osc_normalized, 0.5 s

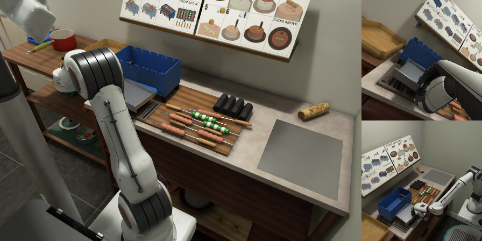R 491 481 950, 27 -3 -96, 96 -11 27, 27, tips 22 42 176, 33 90 178, 9 90 178, -15 61 80, -31 59 72. Base. Camera -224 -236 1678, 67 33 -66, 47 -88 3

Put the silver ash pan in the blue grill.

[0.086, 0.009, -0.001, -0.004, 0.005, 0.065, 0.82, 0.000, 0.000, 0.000, 0.000, 0.000, 0.000, 0.000, 0.000, 0.000, 0.000, 0.000, 0.000, 0.000, 0.000, 0.000, 0.000, 0.000, 0.000]
